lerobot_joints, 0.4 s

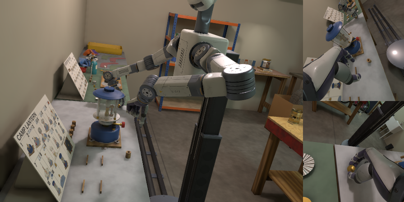R joints 30 51 -46 54 84 -97 -153, 383 -481 836, 0 0 -100, -81 58 0, 19, tips 15 28 124, 24 63 126, 7 63 125, -10 40 66, -22 39 59. L joints 34 91 -56 129 105 -44 -50, 344 277 1062, 0 0 -100, -27 96 0, 27, tips 15 -18 125, 15 -76 125, 6 -43 74, -10 -40 66, -21 -39 60. Torso joints 862. Base. Camera 506 1325 1538, -18 -93 -33, -98 14 15
{"right_j1.pos": 30.0, "right_j2.pos": 51.4, "right_j3.pos": -45.8, "right_j4.pos": 54.2, "right_j5.pos": 84.1, "right_j6.pos": -97.4, "right_j7.pos": -153.0, "right_grip.pos": 20, "right_thumb_x.pos": 15.0, "right_thumb_y.pos": 28.4, "right_thumb_z.pos": 124.1, "right_index_x.pos": 23.9, "right_index_y.pos": 62.6, "right_index_z.pos": 125.6, "right_middle_x.pos": 6.6, "right_middle_y.pos": 62.8, "right_middle_z.pos": 125.3, "right_ring_x.pos": -10.0, "right_ring_y.pos": 40.3, "right_ring_z.pos": 65.8, "right_little_x.pos": -21.7, "right_little_y.pos": 39.3, "right_little_z.pos": 59.2, "left_j1.pos": 33.5, "left_j2.pos": 90.5, "left_j3.pos": -55.7, "left_j4.pos": 128.8, "left_j5.pos": 104.9, "left_j6.pos": -44.2, "left_j7.pos": -49.9, "left_grip.pos": 28, "left_thumb_x.pos": 15.4, "left_thumb_y.pos": -17.8, "left_thumb_z.pos": 124.6, "left_index_x.pos": 15.3, "left_index_y.pos": -76.0, "left_index_z.pos": 125.2, "left_middle_x.pos": 6.3, "left_middle_y.pos": -43.4, "left_middle_z.pos": 74.3, "left_ring_x.pos": -9.9, "left_ring_y.pos": -40.3, "left_ring_z.pos": 66.2, "left_little_x.pos": -21.5, "left_little_y.pos": -39.0, "left_little_z.pos": 59.7, "t1.pos": 861.5, "forward.pos": 0.0, "left.pos": 0.0, "turn_left.pos": 0.0}

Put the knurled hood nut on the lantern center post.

{"right_j1.pos": 29.2, "right_j2.pos": 53.7, "right_j3.pos": -44.8, "right_j4.pos": 59.3, "right_j5.pos": 85.4, "right_j6.pos": -98.6, "right_j7.pos": -150.1, "right_grip.pos": 2, "right_thumb_x.pos": 17.0, "right_thumb_y.pos": 46.4, "right_thumb_z.pos": 119.1, "right_index_x.pos": 22.5, "right_index_y.pos": 53.3, "right_index_z.pos": 122.4, "right_middle_x.pos": 6.0, "right_middle_y.pos": 54.7, "right_middle_z.pos": 122.1, "right_ring_x.pos": -10.0, "right_ring_y.pos": 40.2, "right_ring_z.pos": 61.6, "right_little_x.pos": -20.5, "right_little_y.pos": 40.4, "right_little_z.pos": 55.8, "left_j1.pos": 33.5, "left_j2.pos": 90.7, "left_j3.pos": -55.7, "left_j4.pos": 128.9, "left_j5.pos": 105.0, "left_j6.pos": -44.1, "left_j7.pos": -50.0, "left_grip.pos": 28, "left_thumb_x.pos": 15.5, "left_thumb_y.pos": -18.5, "left_thumb_z.pos": 124.7, "left_index_x.pos": 15.2, "left_index_y.pos": -75.8, "left_index_z.pos": 125.3, "left_middle_x.pos": 6.3, "left_middle_y.pos": -43.4, "left_middle_z.pos": 74.0, "left_ring_x.pos": -9.9, "left_ring_y.pos": -40.3, "left_ring_z.pos": 66.5, "left_little_x.pos": -21.4, "left_little_y.pos": -39.0, "left_little_z.pos": 59.9, "t1.pos": 861.6, "forward.pos": 0.0, "left.pos": 0.2, "turn_left.pos": 0.0}
